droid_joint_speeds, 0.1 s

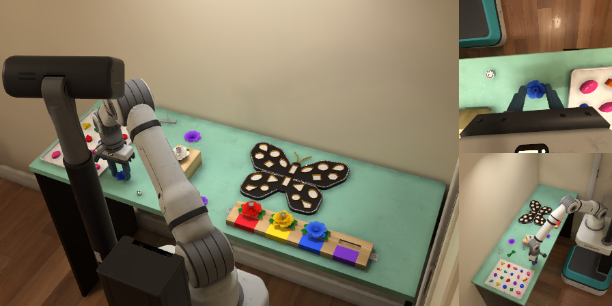R joints -57 49 87 -1 44 56, 398 509 24, 1 0 -100, -1 100 0, 40. Torso joints 462. Base. Camera -612 -449 1267, 66 36 -66, 44 -90 -5

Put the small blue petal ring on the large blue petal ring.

[0.20, -0.45, 0.62, 0.00, -0.18, -0.20, 0.72, 0.000, 0.000, 0.000, 0.00]
